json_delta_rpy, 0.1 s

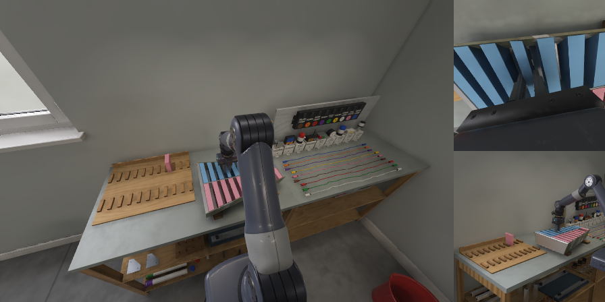R 586 -23 114, 1 0 -100, 2 -100 0, 18. Base. Camera 23 131 760, 73 -20 -65, -26 -97 0

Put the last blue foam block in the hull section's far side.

{"arm": {"position": {"x": -0.2, "y": -0.3, "z": -0.3}, "grip": 0.27}}
